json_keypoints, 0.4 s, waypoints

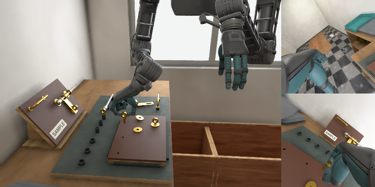R 369 -348 102, 0 0 -100, 1 -100 0, 9, tips 18 30 106, 18 63 108, 7 45 64, -10 42 56. L 494 -9 318, 0 0 -100, -100 0 0, 96, tips 15 12 123, 21 -106 124, 4 -106 125, -13 -107 122. Camera 1132 -194 547, -91 -10 -41, -10 99 -2
{"right": {"points": [369.4, -347.4, 222.2, 368.8, -333.4, 102.1, 369.0, -362.6, 102.3], "thumb": [17.7, 29.5, 106.5], "index": [17.7, 63.0, 108.0], "middle": [6.6, 44.6, 63.5], "ring": [-10.1, 41.7, 56.4]}, "left": {"points": [493.8, -9.4, 438.5, 435.8, -9.3, 318.5, 551.8, -9.3, 318.5], "thumb": [15.1, 12.0, 123.1], "index": [21.1, -105.7, 124.2], "middle": [4.0, -106.2, 125.3], "ring": [-12.5, -106.9, 121.5]}}

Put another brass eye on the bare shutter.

{"right": {"points": [373.1, -295.2, 205.4, 372.5, -285.5, 85.4, 372.6, -305.5, 85.4], "thumb": [18.3, 39.8, 101.6], "index": [20.0, 50.0, 101.6], "middle": [6.6, 45.2, 62.2], "ring": [-10.1, 42.4, 55.8]}, "left": {"points": [493.8, -9.5, 438.7, 435.8, -9.6, 318.7, 551.8, -9.5, 318.7]}}
